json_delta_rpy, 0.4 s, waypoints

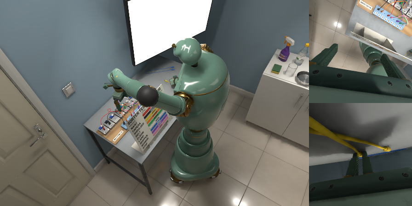R 353 -443 15, 53 -63 -57, 77 64 0, 11. L 378 288 499, 0 0 -100, 0 -100 0, 110. Base. Camera -207 951 1487, 32 -56 -77, -91 -39 -10

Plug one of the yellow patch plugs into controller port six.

{"right": {"position": {"x": -2.2, "y": 2.8, "z": 17.2}, "rotation": {"roll": 0.3, "pitch": 0.3, "yaw": -0.5}, "grip": 0.00}, "left": {"position": {"x": 0.5, "y": -0.2, "z": 0.1}}, "base": {"forward": 0.1, "left": 0.0, "turn_left": 0.0}}
